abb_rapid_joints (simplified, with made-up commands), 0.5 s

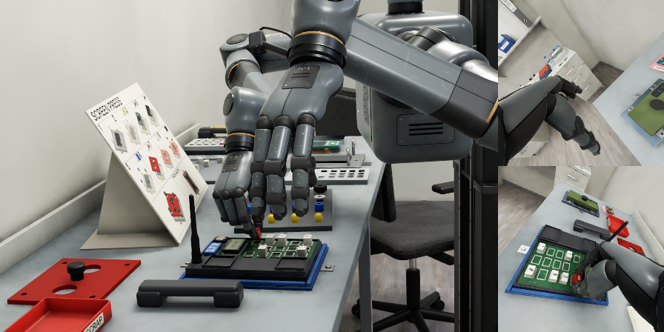R joints 78 44 -90 133 54 -50 59, 343 111 51, -21 -1 -98, 49 86 -11, 4, tips 17 32 123, 25 62 125, 6 44 69, -13 41 62. L joints -42 61 64 134 53 -105 61, 283 597 249, -2 2 -100, -39 -92 -1, 96, tips 17 13 122, 29 -106 123, 6 -107 125, -18 -107 121. Torso joints 639. Base. Camera 297 1381 460, 4 -97 -23, -100 -2 -6
T_ROB_R: MoveAbsJ [78.0,43.7,-89.8,132.5,53.7,-50.2,59.0], v10, fine, tool0;
T_ROB_R: g_MoveTo 4.0;
T_ROB_R: Set_thumb [16.6,32.3,123.4];
T_ROB_R: Set_index [24.9,62.0,125.0];
T_ROB_R: Set_middle [5.6,43.5,69.5];
T_ROB_R: Set_ring [-13.3,41.2,62.4];
T_ROB_L: MoveAbsJ [-41.9,60.5,64.0,133.8,52.6,-105.2,61.4], v10, fine, tool0;
T_ROB_L: g_MoveTo 96.0;
T_ROB_L: Set_thumb [16.9,12.6,122.0];
T_ROB_L: Set_index [29.1,-106.0,123.5];
T_ROB_L: Set_middle [5.6,-106.9,124.6];
T_ROB_L: Set_ring [-18.0,-107.0,121.0];
Set_torso [638.8];
Set_base [0.0,0.0,0.0];

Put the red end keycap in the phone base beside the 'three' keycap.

T_ROB_R: MoveAbsJ [77.0,43.0,-90.4,131.3,52.3,-49.6,59.0], v20, fine, tool0;
T_ROB_R: g_MoveTo 0.0;
T_ROB_R: Set_thumb [17.7,36.5,122.4];
T_ROB_R: Set_index [24.8,58.2,123.7];
T_ROB_R: Set_middle [5.6,43.5,70.0];
T_ROB_R: Set_ring [-13.2,41.3,62.3];
T_ROB_L: Set_thumb [16.8,12.6,122.0];
